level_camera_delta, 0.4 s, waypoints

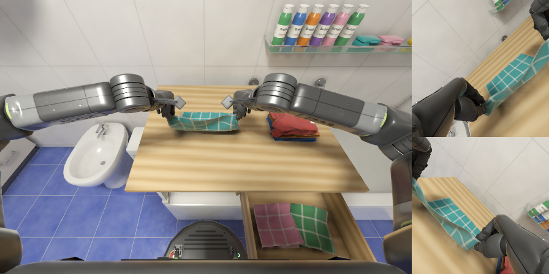R 115 392 396, -2 99 10, -20 -10 97, 0, tips 14 40 125, 22 49 125, 4 47 125, -13 47 122, -28 49 109. L -128 393 395, 1 100 10, -18 10 -98, 0, tips 14 -39 125, 21 -51 126, 4 -47 126, -13 -47 122, -28 -49 110. Base. Head 0 50. Camera 1365, 0 80 61, 100 0 0

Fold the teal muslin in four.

R501503500t502516495i498493497m501497498r500500500l500500500 L501503500t502485495i499510496m501504498r500500500l500500500 B500500500 E500502
